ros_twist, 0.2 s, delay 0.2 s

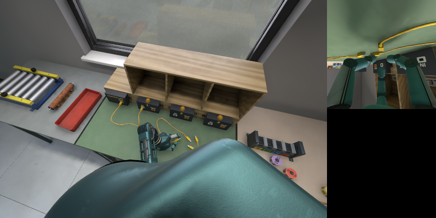R 243 -302 58, -20 -75 -63, 68 -57 46, 31, tips 0 -24 153, 20 12 152, -21 12 153. Base. Head -43 57. Camera 81 -48 854, 39 -37 -84, -69 -73 0

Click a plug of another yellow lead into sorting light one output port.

twist: {linear: {x: -0.002, y: -0.022, z: -0.081}, angular: {x: 0.16, y: 0.14, z: -0.07}}
gripper: {position: 0.024}
thumb: {thumb_x: 0.000, thumb_y: 0.017, thumb_z: -0.005}
index: {index_x: -0.015, index_y: -0.011, index_z: -0.005}
middle: {middle_x: 0.020, middle_y: -0.011, middle_z: -0.005}
cmd_vel: {linear: {x: 0.000, y: 0.000}, angular: {z: 0.00}}
head: {pan: 0.00, tilt: 0.00}
